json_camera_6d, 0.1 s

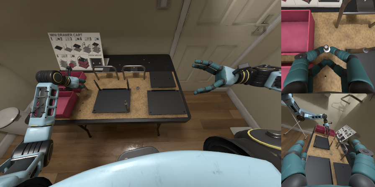R 248 -71 409, -98 -2 22, 8 -97 24, 112, tips 19 -66 131, 19 66 131, -19 66 131, -19 -66 131. L -404 -59 640, 0 5 100, 100 0 0, 7, tips 19 9 130, 19 -14 130, -19 -8 129, -19 2 129. Base. Camera 601, 0 -58 -82
{"right": {"position": [0.248, -0.071, 0.409], "rotation": [-0.203, -0.248, -0.947, 0.075, -0.968, 0.238], "gripper": 0.112, "thumb": [0.019, -0.066, 0.131], "index": [0.019, 0.066, 0.131], "middle": [-0.019, 0.066, 0.131], "ring": [-0.019, -0.066, 0.131]}, "left": {"position": [-0.404, -0.059, 0.640], "rotation": [0.003, -0.999, 0.052, 1.000, 0.003, 0.001], "gripper": 0.007, "thumb": [0.019, 0.009, 0.130], "index": [0.019, -0.014, 0.130], "middle": [-0.019, -0.008, 0.129], "ring": [-0.019, 0.002, 0.129]}, "base": [0.000, 0.000, 0.000]}

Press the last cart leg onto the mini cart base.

{"right": {"position": [0.248, -0.071, 0.409], "rotation": [-0.204, -0.248, -0.947, 0.075, -0.968, 0.238], "gripper": 0.112, "thumb": [0.019, -0.066, 0.131], "index": [0.019, 0.066, 0.131], "middle": [-0.019, 0.066, 0.131], "ring": [-0.019, -0.066, 0.131]}, "left": {"position": [-0.380, -0.027, 0.602], "rotation": [0.145, -0.988, 0.046, 0.986, 0.140, -0.095], "gripper": 0.000, "thumb": [0.019, -0.010, 0.119], "index": [0.019, 0.016, 0.113], "middle": [-0.019, 0.019, 0.112], "ring": [-0.019, -0.023, 0.111]}, "base": [0.000, 0.000, 0.000]}
